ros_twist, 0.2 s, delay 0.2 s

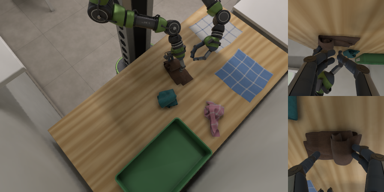R 337 -76 833, 12 -2 -99, -98 18 -12, 80, tips 0 -49 146, 12 48 146, -12 48 147. L 388 16 872, -18 -77 -61, 97 -24 0, 4, tips 0 11 146, 12 -10 147, -12 -10 147. Base. Camera 587 -572 1750, -24 23 -94, 68 73 1

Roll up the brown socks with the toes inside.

right_twist: {linear: {x: -0.023, y: 0.001, z: -0.039}, angular: {x: 0.00, y: 0.00, z: 0.00}}
right_gripper: {position: 0.081}
right_thumb: {thumb_x: 0.000, thumb_y: 0.000, thumb_z: 0.000}
right_index: {index_x: 0.000, index_y: 0.000, index_z: 0.000}
right_middle: {middle_x: 0.000, middle_y: 0.000, middle_z: 0.000}
left_twist: {linear: {x: 0.000, y: 0.000, z: 0.000}, angular: {x: 0.00, y: 0.00, z: 0.00}}
left_gripper: {position: 0.005}
left_thumb: {thumb_x: 0.000, thumb_y: 0.000, thumb_z: 0.000}
left_index: {index_x: 0.000, index_y: 0.000, index_z: 0.000}
left_middle: {middle_x: 0.000, middle_y: 0.000, middle_z: 0.000}
cmd_vel: {linear: {x: 0.000, y: 0.000}, angular: {z: 0.00}}
